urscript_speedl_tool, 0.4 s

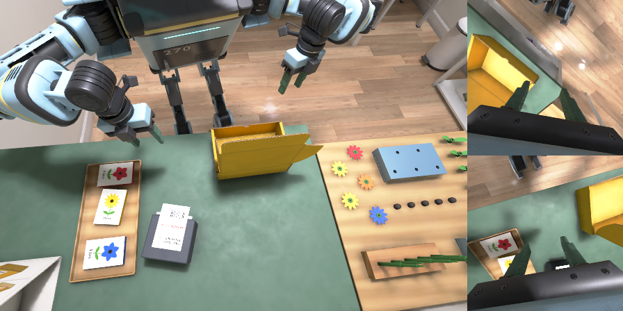R -210 538 283, 19 98 -1, 98 -19 8, 60. L 195 536 479, -12 98 -14, 82 18 55, 60. Base. Camera 707, 3 91 41, 100 -4 0

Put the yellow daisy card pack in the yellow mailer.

speedl(in_tool([-0.166, -0.187, 0.069, 0.26, -0.57, 0.10]), a=5) # right
rq_move(51) # right
speedl(in_tool([0.000, 0.000, 0.000, 0.00, 0.00, 0.00]), a=5) # left
rq_move(116) # left
set_base([0.000, -0.001, 0.000])
